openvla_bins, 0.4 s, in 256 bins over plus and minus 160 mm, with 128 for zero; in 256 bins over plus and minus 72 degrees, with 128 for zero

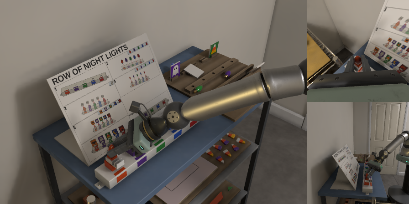R -120 139 1037, -83 46 33, -2 -60 80, 21. Base. Camera 1703, 0 -80 -61

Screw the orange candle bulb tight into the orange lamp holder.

127 127 127 129 152 147 41 128 128 128
